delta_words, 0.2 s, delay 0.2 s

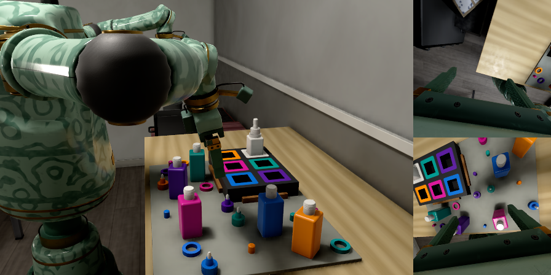R 9 272 667, 16 96 22, 18 19 -96, 110. L -158 195 1328, 1 100 0, 24 0 -97, 110. Base. Camera 449, -1 33 94, 100 2 0

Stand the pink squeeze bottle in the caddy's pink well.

R left 31 up 4 near 25 tipnear 9 ccw 4 tipleft 5 L right 0
